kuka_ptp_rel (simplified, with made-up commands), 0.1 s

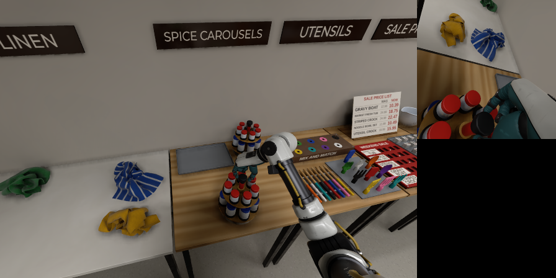R joints 18 32 108 61 -94 -35, 464 -289 230, 0 -1 -100, 59 81 -1, 20, tips 15 22 124, 15 72 126, 6 43 74, -10 40 66, -21 39 59. Torso joints 446. Base. Head -16 38. Camera 74 -30 781, 76 -22 -62, -28 -96 0

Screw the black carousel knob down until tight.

PTP_REL {A1 1.27, A2 -0.54, A3 -1.58, A4 0.83, A5 -2.15, A6 -3.54}
GRIP(15.0)
SET_thumb({thumb_x 0.1, thumb_y 1.8, thumb_z 0.0})
